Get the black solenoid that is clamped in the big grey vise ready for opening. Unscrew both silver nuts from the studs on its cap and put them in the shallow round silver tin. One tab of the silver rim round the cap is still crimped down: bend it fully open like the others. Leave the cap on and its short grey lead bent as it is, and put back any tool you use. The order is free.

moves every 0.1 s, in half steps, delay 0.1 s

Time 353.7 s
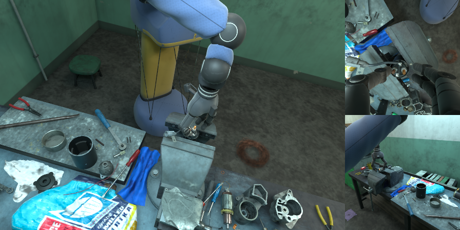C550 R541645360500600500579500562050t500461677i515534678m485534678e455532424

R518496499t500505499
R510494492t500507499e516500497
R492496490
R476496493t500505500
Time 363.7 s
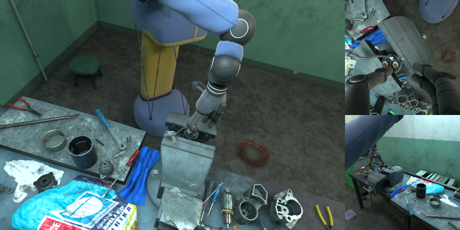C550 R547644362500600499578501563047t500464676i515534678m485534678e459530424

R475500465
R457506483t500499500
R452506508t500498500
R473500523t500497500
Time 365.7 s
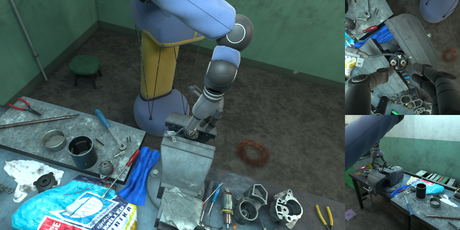C550 R542645357500600500579500562045t500467676i515534678m485534678e457532423

R492496510e496500502
R504496504
hold
hold
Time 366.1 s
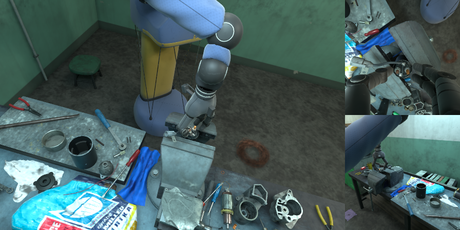C550 R539645359500600500578500562047t500465676i515534678m485534678e453531424

hold
R504496512
R509494516
R516492509
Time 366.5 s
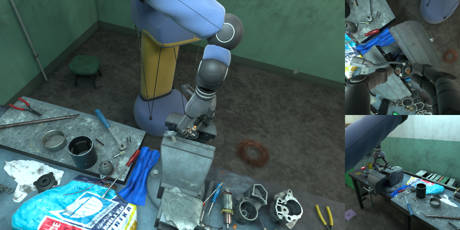C550 R539645360500600500579500562047t500465676i515534678m485534678e453531425

R520492501
R520492499t500501500
R520492503
R520494509t500503500
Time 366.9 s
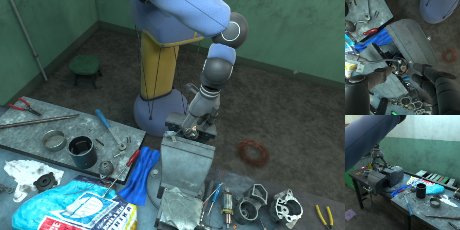C550 R542645360500600500579500562050t500461677i515534678m485534678e456531424

R518496515t500504500
R515496521t500506499
R511498522t500507499
R511500516t500506499
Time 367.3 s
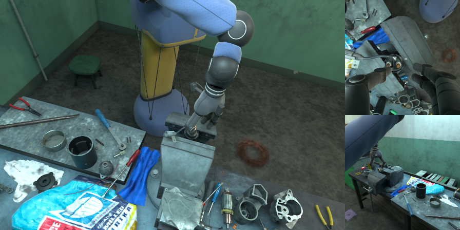C550 R546644361500600499578500562050t500461677i515534678m485534678e458530424

R512502504
R497500480
R475502465e502508494
R457504483t500499500
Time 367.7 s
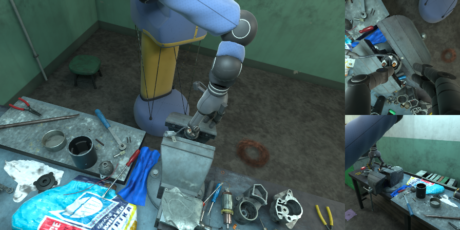C550 R547644361500600499578501562044t500467676i515534678m485534678e459531423

R452504508t500497500
R471500523
R499496522
R518494509
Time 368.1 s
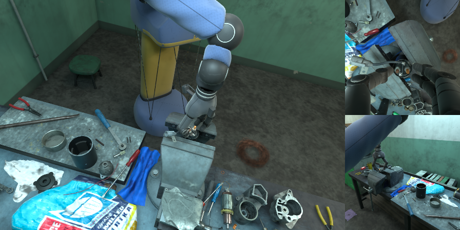C550 R539645360500600500578500562047t500465676i515534678m485534678e453531424

R522494499
R522492499t500502500
R520492503t500503500
R518492509t500505500
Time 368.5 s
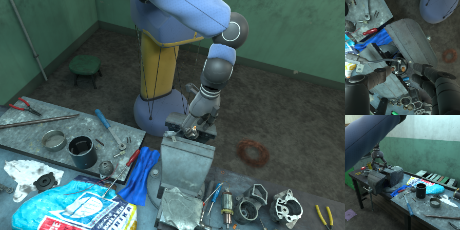C550 R542645360500600500579500562051t500461677i515534678m485534678e456531424

R518494515
R515498521t500507499
R511500522t500508499
R511502516t500507499e512504496
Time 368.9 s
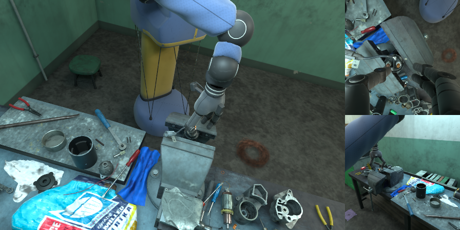C550 R546644361500600499578500563050t500461677i515534678m485534678e458530424

R512502504e518504495
R497500480e512508492
R475500463t500502500
R457504481t500499500
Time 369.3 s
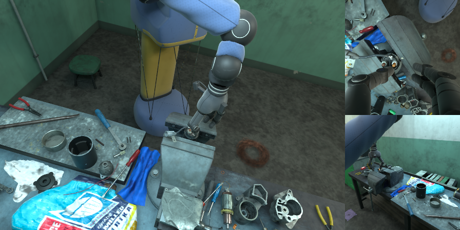C550 R547644361500600499578501562044t500468676i515534678m485534678e460530424

R452504508t500497500
R467500517t500496500
R490496510
hold
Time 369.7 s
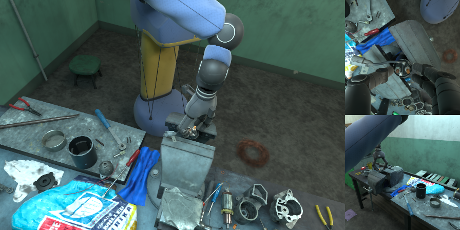C550 R538645359500600500578500562046t500465676i515534678m485534678e453532424

R504498500
hold
hold
hold
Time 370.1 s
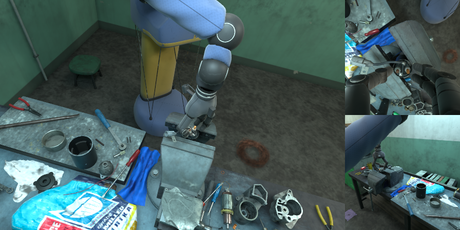C550 R539645359500600500579500562048t500464676i515534678m485534678e453532424

hold
R502496504
hold
hold
R506496510
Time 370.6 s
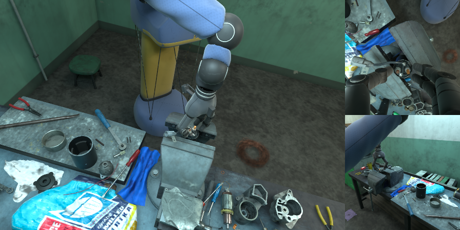C550 R539645359500600500578500562048t500464676i515534678m485534678e453532424

R511494516
R516492509
R520492499
R522492499t500502500
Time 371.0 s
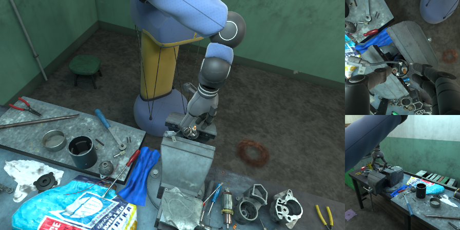C550 R541645360500600500579500562050t500462676i515534678m485534678e454531424

R522494503t500503500
R520494511t500504500
R516496515t500505500e514500496
R511498520t500507499e508500498
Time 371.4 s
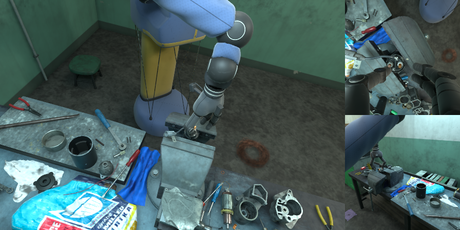C550 R545644360500600500578500562051t500460677i515534678m485534678e457531424

R509500522e504504498
R512500514
R512500500t500502500
R497500478
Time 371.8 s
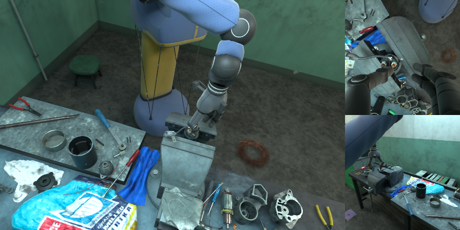C550 R548644363500600499578501562046t500466676i515534678m485534678e459530424

R475500465t500501500
R457504483t500499500
R452504510t500497500
R471500523
